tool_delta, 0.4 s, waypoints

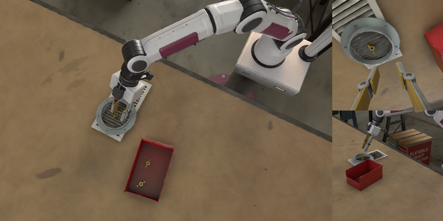R -165 858 221, -31 88 -37, 75 -2 -66, 38. Camera 985, 1 97 26, 100 -1 0

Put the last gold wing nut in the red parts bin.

R537459541498503491500
